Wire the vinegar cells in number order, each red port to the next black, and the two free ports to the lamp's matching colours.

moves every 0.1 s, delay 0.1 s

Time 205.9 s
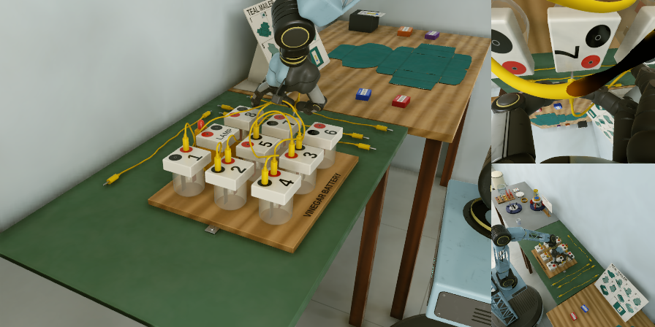C529 R532615533510585551413482547005t500483659i530594676m500511661r470595676e608488455

R499493499
R501490502
R502487501
R502483498500500499500
R502479493499500498500
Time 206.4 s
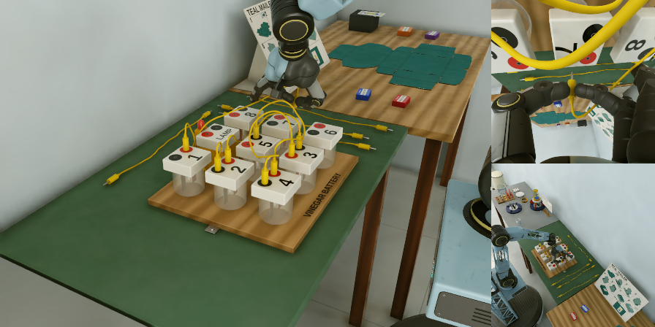C529 R531609532510585551413483547005t500484659i530595677m500511662r470595677e612487453

R506477482498499496500
R511479470497499494500
R513482462497499493500
R514490461496498492500
R513506465496498493500
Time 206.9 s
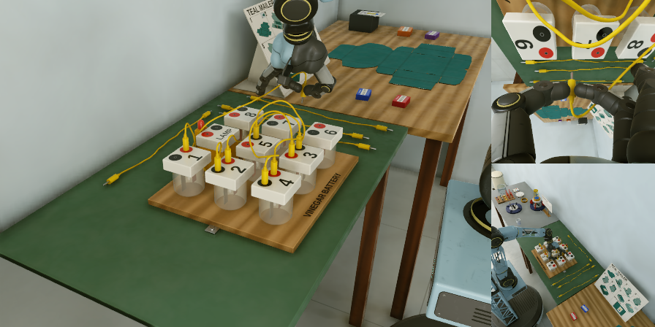C529 R535600520516586548411490545005t500484659i530594677m500511662r470594677e619486448

R510521473497499494500
R505527485498500496500
R502525494
R501515499
hold
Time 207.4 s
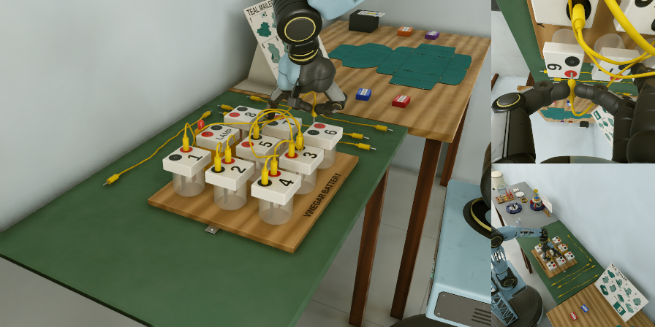C529 R540609509522586545410500544005t500484659i530594677m500511662r470594677e617486448

hold
hold
hold
R500506500501500500500
R500511500
